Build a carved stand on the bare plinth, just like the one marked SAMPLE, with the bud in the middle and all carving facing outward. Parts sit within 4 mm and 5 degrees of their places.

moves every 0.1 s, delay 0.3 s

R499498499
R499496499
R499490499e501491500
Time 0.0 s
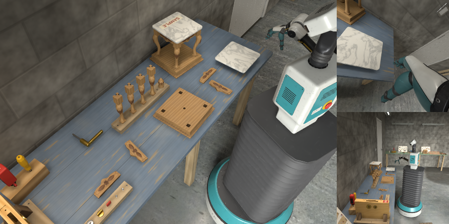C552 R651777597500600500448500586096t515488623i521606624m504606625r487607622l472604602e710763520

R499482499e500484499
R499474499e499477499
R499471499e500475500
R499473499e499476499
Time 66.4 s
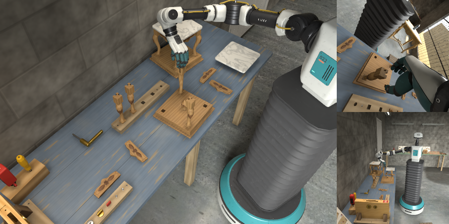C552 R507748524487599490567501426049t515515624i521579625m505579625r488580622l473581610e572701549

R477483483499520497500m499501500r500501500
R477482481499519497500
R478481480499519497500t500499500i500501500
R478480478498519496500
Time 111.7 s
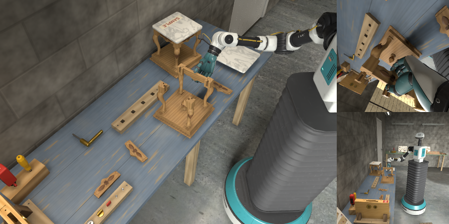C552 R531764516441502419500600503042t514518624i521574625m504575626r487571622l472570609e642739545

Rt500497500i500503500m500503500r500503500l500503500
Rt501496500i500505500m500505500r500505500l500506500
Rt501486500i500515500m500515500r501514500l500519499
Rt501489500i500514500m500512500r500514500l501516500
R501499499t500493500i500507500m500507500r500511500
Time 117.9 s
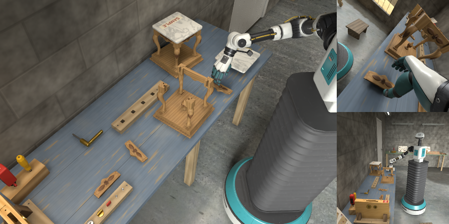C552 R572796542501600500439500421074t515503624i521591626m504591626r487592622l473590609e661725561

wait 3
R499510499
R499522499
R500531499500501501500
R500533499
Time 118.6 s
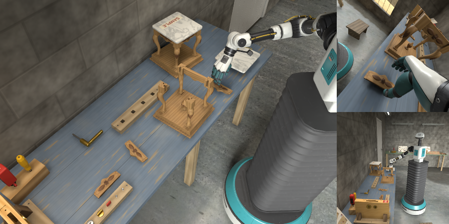C552 R572797542500600500439500421074t515503624i521591626m504591626r487592622l473590609e661726560

R501530499
R500523498
R500513499
hold
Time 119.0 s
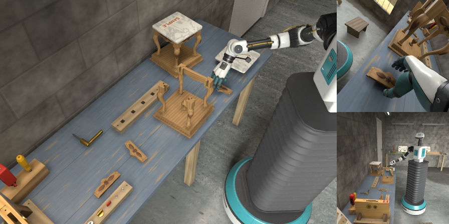C552 R572810542500600499438499421074t515503624i521591626m504591626r487592622l473590609e659736551

hold
R501498499
hold
Rt500505500i500497500m500495500r500496500l500496500
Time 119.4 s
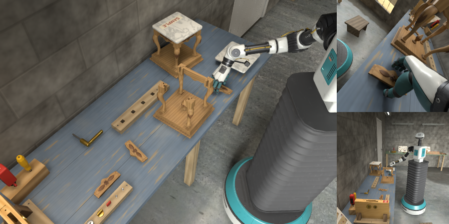C552 R572814542500600500438499421074t515503624i521591626m504591626r487592622l473590609e658738548

Rl500496500
Ri500497500m500495500r500496500l500498500
Rt500504500i500497500m500495500r500496500l499502499
Rt500504500i500496500m500495500r500495500l499503498
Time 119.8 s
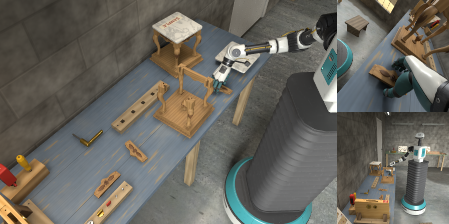C552 R572814542500600500438500421067t515506625i521589626m504588626r487589622l473584611e659738548

Rt500504500m500495500r500495500l499507498
Rt500504500i500496500m500495500r500495500l499508498
Rt500504500i500496500m500494500r500495500
Rt500504500i500496500m500494500r500495500
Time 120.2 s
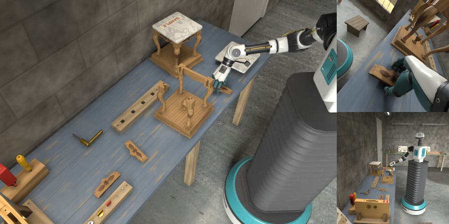C552 R572814542500600500438500421058t515510625i521585626m504582626r487584622l474583611e659738548

Rt500504500i500496500m500494500r500495500
Rt500504500i500495500m500494500r500495500
Rt500499500i500495500m500499500r500495500
Ri500495500m500500499r500494500
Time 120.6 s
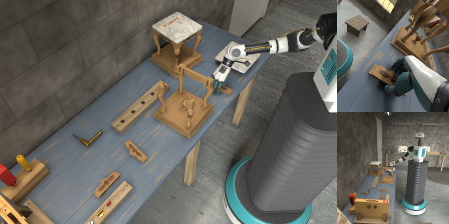C552 R572814542500600500438500421049t515514625i521580626m504576626r487577622l472590609e659738548

Ri500494500r500494500
Ri500494500r500494500
Rt500501500i500498500r500498500
Rt501514498i500494498m500496499
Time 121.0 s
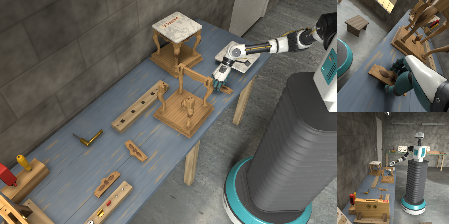C552 R572814542500600500438500421047t515513625i521574626m504575625r487570622l472590609e659738548

Rt502528495i499489497m500493498l500499500
Rt502535491i499484496m500491498r500498499
Rt502532492i499483496r500496499l500499500
R500491499t502533491i500480495m501489497r501494498l500498501
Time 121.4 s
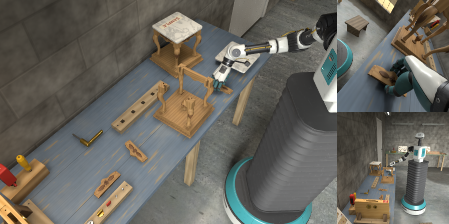C552 R572814542500600500438500421043t516515624i521573625m504574625r487569622l472590609e659738548

R500477499t501532491
R499468500502499500500
R499465502505496500500l500501500
R498471505509492500500
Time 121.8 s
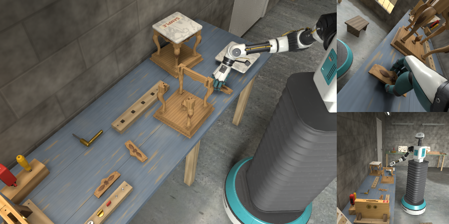C552 R572810542500600500438500421042t516516624i522573626m504573625r488569622l472588610e660736551

R498480508512489500500
R497486509514488501500
R496486510515487501500
R496485512516487500500
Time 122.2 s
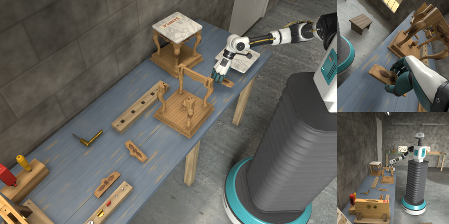C552 R572799545499599511446508416042t516516624i522573626m504573625r488569622l472588610e660730557

R496483513516488500500
R496481513517489500500
R496480514517489500500
R495478514518489500500
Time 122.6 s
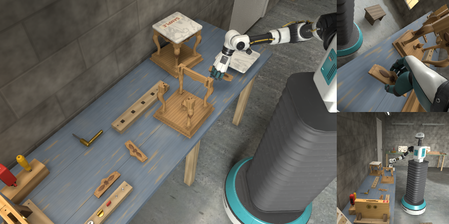C552 R570793551494595532461527412042t516516624i522573626m504573625r488569622l472588610e658730556

R495476515518490500500
R496473515518491500500
R496470517519492500500
R496468517519493500500
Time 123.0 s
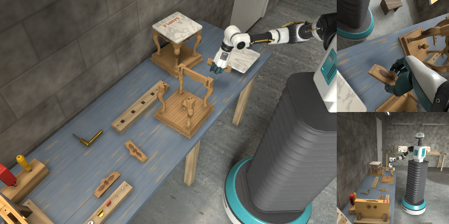C552 R568785558487584552474548416042t516516624i522573626m504573625r488569622l472588610e656731556

R497466516519494500500
R499463515520495499500
R500460515521496499500
R501458514520498499500t499533491
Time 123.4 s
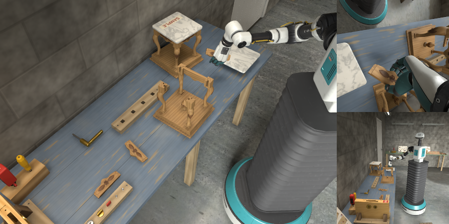C552 R566772566480568571482568429042t516516624i522573626m504573625r488569622l472588610e654731556

R504455513520499500500
R506454512520500500500
R509453510520501500500
R509457508518502500500
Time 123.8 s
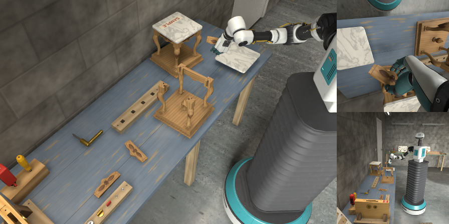C552 R567754573477546586485586451042t516516624i522573626m504573625r488569622l472588610e652732554

R508463506515503500500
R506475503510502500500
hold
hold
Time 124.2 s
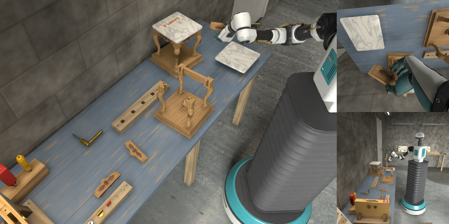C552 R570736577478523595484595473042t515516624i522573626m504574625r488569622l472588610e649733553

hold
hold
R499498498
hold
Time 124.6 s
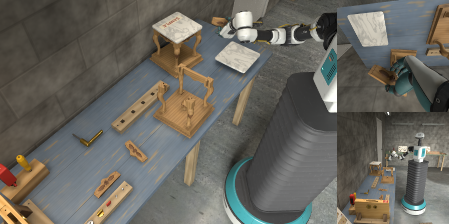C552 R571733578479519596484596477042t515516624i522573626m504574625r488569622l472588610e649733553

B499500503
B497502511
B495504523
B492506536
B489508547
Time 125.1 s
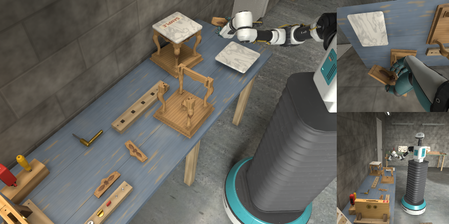C552 R570733577478519596484596477042t515516624i522573626m504574625r488569622l472588610e648733552

B487509557
B485510564
B483511571
B483511575
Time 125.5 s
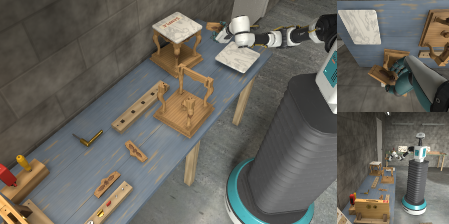C552 R560733563467519593487596476042t515516624i522573626m504574625r488569622l472588610e638733546

B482511578
B482512577
B482512574
Rt501533491i498481495r500495499 B484510570
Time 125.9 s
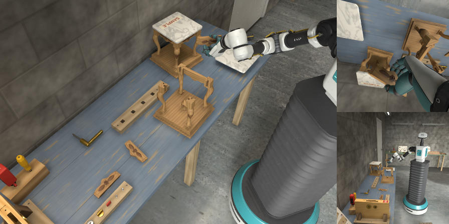C552 R545733534448519583492596473042t515516624i522573626m504574625r488569622l472588610e625733535

B485509564
B488508553
B490507545
B493505533
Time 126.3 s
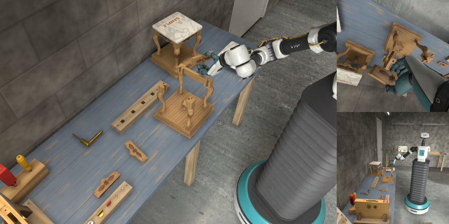C552 R537733502431519570498596472042t515516624i521573625m504574625r487569622l472588610e615733521

B495504521
hold
hold
hold
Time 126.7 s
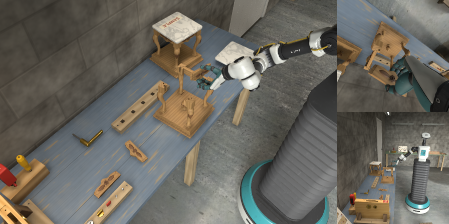C552 R536733484423519561502596472042t515516624i520573625m504574625r487569622l472588610e612733513

hold
hold
hold
R502506499503499502500
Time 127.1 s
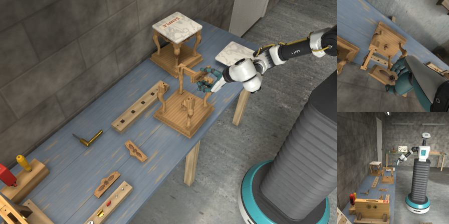C552 R536733483423519560502596472042t515516624i520573625m504574625r487569622l472588610e612733513

R502515501507499503500
R503523502510498504500
R504524502511498505500
R504521502511498505500
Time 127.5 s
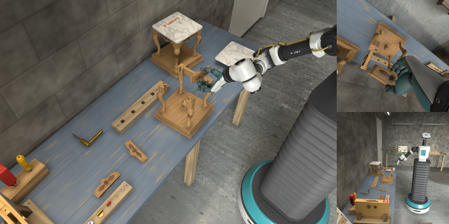C552 R536735483422516560501597475042t515516624i520573625m504574625r487569622l472588610e615737511

R504517502509498504500
R503509500
hold
R500499499
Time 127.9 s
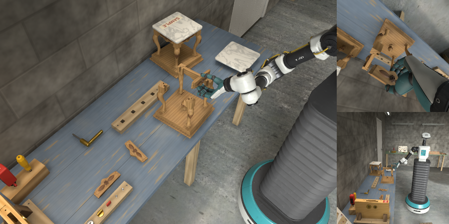C552 R537744485420502560495599489042t515516624i520573625m504574625r487569622l472588610e626746506

hold
hold
hold
hold
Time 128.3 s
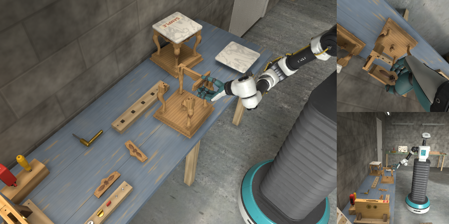C552 R537746485419500559494599491042t515516624i520573625m504574625r487569622l472588610e627746506

hold
R501509499502500499500
R502520499502500497500
R502522499
R501516499501500499500
R502511500
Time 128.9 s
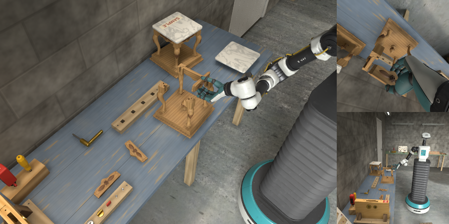C552 R537750485419501559496600493042t515516624i520573625m504574625r487569622l472588610e629748504

R503507501
R503504502501500499500
R502503502502500498500
R501502501503500498500t500533491m501489497
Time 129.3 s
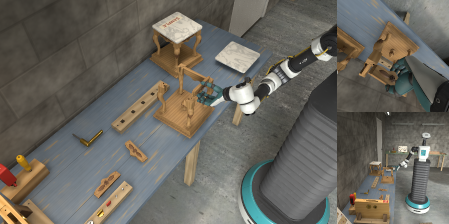C552 R538756485419501559497600494042t515516624i520573625m504574625r487569622l472588610e632749504

R501502499504500497500
R501502498504500497500
R500503498504500497500
R499505498503500498500
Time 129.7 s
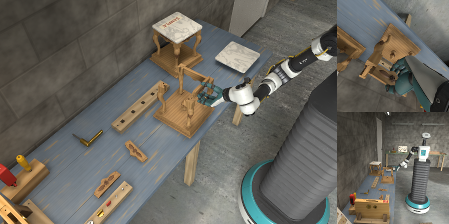C552 R538757486419501559500600498042t515516624i520573625m504574625r487569622l472588610e632749503

R499508497
R500512497
R501514498
R501509499
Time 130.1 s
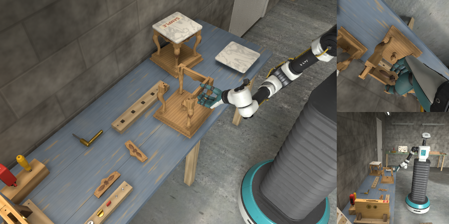C552 R538760485420501559503600502042t515516624i520573625m504574625r487569622l472588610e633751500

hold
hold
hold
Rt499517497i500490498m500494498r500498500
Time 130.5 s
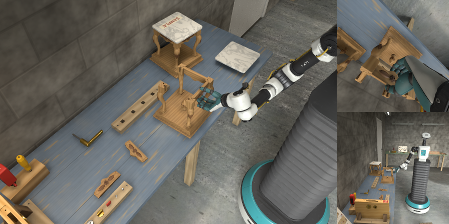C552 R538764485420501559503600502042t515516624i520573625m504574625r487569622l472588610e634751499

Rt501500500i500499500m500499500r500499500l500501500
Rt500498500i500502500m500502500r500502500l500502499
Rt500497500i500504500m500504500r500504500l500504499
Rt500492500i500511500m500511500r500513500l500509496
Rt500489500i500517500m500515500r500519500l500510496
Rt500492500i500512500m500510500r500513500l500506497
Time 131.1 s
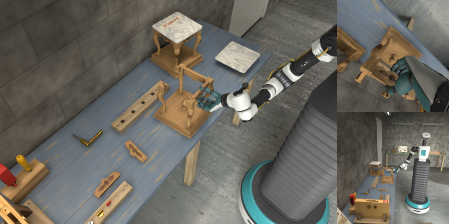C552 R538764485420501559503600502047t515513624i521576626m504576625r487571622l472590609e634751499

Rt500497500i500504500r500508499l500499500
Rt500501500l500496502
Rl500493503
R506499495
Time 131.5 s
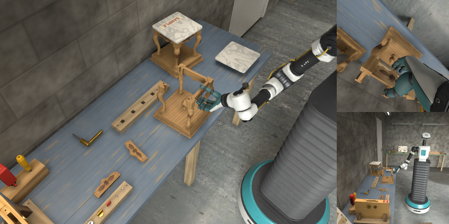C552 R538764485420501559503600502071t515504625i521590626m504589625r487588622l472597606e634751499

R517499487
R525500482498500499500t500502500i500501500m500499500r500499500
R526500483493500496500t500507500i500498500m500498500
R522501487489499494500t500502500i500501500m500499500r500497500l500498501
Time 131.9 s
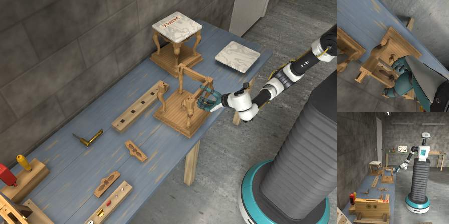C552 R540764483419501559503600502069t515505625i521589626m504589625r487590621l472591608e637753496

R516503492485498492500t500510500i500495500m500497500
R514503494484497490500t500499500i500497500r500497500l500497501
R515501493485496489500l500498500
R519500489486496488500t500499500i500502500r500498500l500498500
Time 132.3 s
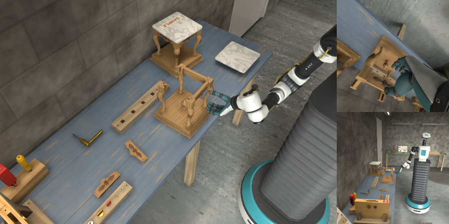C552 R550766478419516557511599488062t515510625i521588626m504587625r487587621l472590609e642754496

R523499486487495487500t500506500i500499500m500499500
R523498484489493486500t500502500i500497500m500497500r500498500l500498500
R521498483490492485500i500497500
R510498482491491485500t500499500i500497500m500497500r500497500l500498500
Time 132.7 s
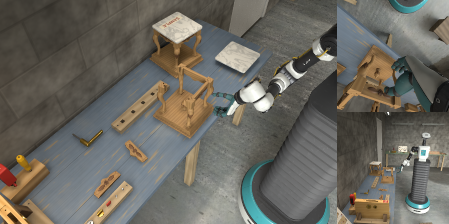C552 R557768474421540546528591469059t515511625i521586626m504585625r487585621l472587609e639750506

R495498482492490485500t500504500i500500499m500499500
R480496482492491485500t500510499i500497500m500499500r500497500l500498500
R471492482492492484500t500502500i500499500m500499500
R467485483490493484500t500506499i500494500m500496500r500498500l500498500
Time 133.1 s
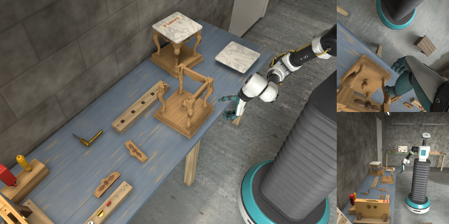C552 R561768466427563528553577464053t515514625i521583625m504582625r487582621l472584610e630742515

R467477486489494485500t500496500i500497500m500497500
R470468490487496486500t500501500i500499500m500499500r500498500l500498500
R473460493486499487500t500497500i500499500m500499500
R476454496485501487500t500502500i500498500r500497500l500497500
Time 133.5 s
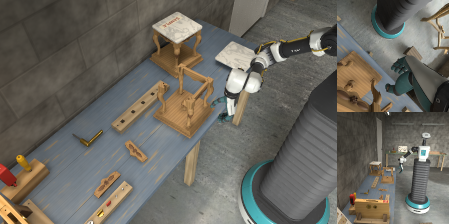C552 R550764460439578514569561462044t515519624i521578626m504579625r487580621l472582610e609727519

R479452499484501488500t500506499i500495499m500498499
R480463511486501487500t500502500i500498500m500499500r500497500l500497500
R480480528488500485500t500508499i500495500m500497500
R481495540488499485500t500499500i501500500m500500501r500498500
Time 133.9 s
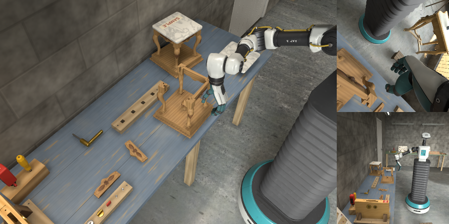C552 R541748458455589497579538452042t515519624i521576625m504578625r487577621l472579610e597707522

R484501545488499487500t500505500i500497500m500498500
R489502541488499489500t500496501i500501500m500498500
R495501532490499492500
R498500519494499495500
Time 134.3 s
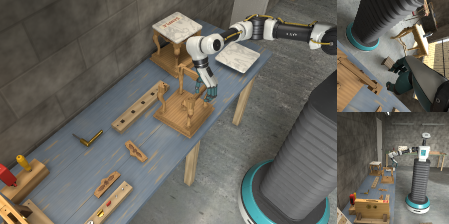C552 R534744471474595481585513448037t515523624i521573625m504576625r487575621l472577610e594697525

R500499508498500498500
hold
hold
hold
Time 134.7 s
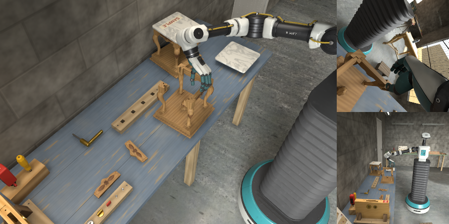C552 R532744480482594471586500448039t515520624i521574625m504574625r487575621l472577610e594697524

hold
R502499500
R503498500
hold
hold
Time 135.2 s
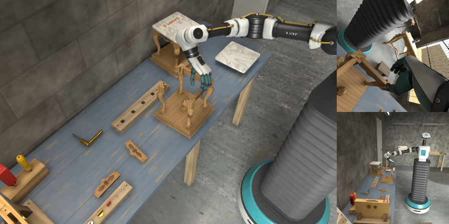C552 R532745480482594471586500448039t515520624i521574625m504574625r487575621l472577610e594697524

hold
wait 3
R501510499
R501521500499500500500t500501500i500499500r500499500l500499500
R502527499499499500500t499500500m500499500
